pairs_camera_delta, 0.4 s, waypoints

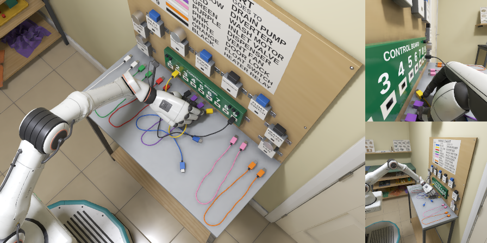R 56 -56 1474, 60 4 80, 63 59 -50, 13, tips 20 43 176, 21 92 178, 9 62 105, -14 57 94, -30 56 85. Base. Camera 1368, -1 -38 -92

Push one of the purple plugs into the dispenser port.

position x=+4 y=-14 z=+7 rotation rx=+1.4 ry=-1.9 rz=-2.4 grip=+3 thumb thumb_x=+2 thumb_y=-3 thumb_z=+0 index index_x=+0 index_y=+0 index_z=+0 middle middle_x=+0 middle_y=+0 middle_z=+0 ring ring_x=+0 ring_y=-1 ring_z=+0 little little_x=+0 little_y=-1 little_z=+0 | base forward=+0 left=+0 turn_left=+0.0
